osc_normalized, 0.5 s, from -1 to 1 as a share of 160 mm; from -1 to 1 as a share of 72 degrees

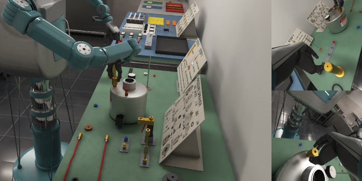R 414 -11 216, 0 0 -100, -74 67 0, 38, tips 15 20 124, 24 73 125, 6 73 125. L 330 425 250, 0 0 -100, -87 50 0, 18, tips 15 -24 124, 15 -70 125, 6 -44 74. Base. Camera 607 -1321 868, -5 88 -48, 99 10 6

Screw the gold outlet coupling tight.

[0.005, -0.001, 0.003, -0.002, 0.001, 0.350, 0.20, 0.000, 0.000, 0.000, 0.000, 0.000, 0.000, 0.000, 0.000, 0.000, 0.000, 0.000, 0.000, 0.000, 0.000, 0.000, 0.62, 0.000, 0.000, 0.000, 0.000, 0.000, 0.000, 0.000, 0.000, 0.000, 0.000, 0.000, 0.000]
